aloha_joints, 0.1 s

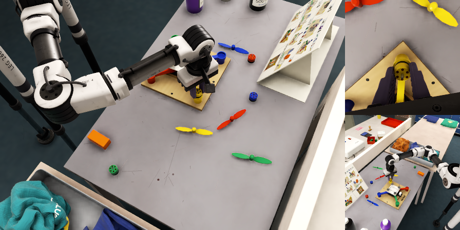R joints 48 89 -89 107 90 -91 88, 721 46 66, 0 0 -100, -48 -88 0, 23. Torso joints 538. Base. Camera 965 -440 896, -29 40 -87, 87 48 -7
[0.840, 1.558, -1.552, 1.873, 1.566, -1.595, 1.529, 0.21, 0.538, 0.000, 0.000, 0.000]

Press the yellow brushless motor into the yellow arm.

[0.840, 1.551, -1.560, 1.873, 1.556, -1.590, 1.530, 0.00, 0.538, 0.000, 0.000, 0.000]
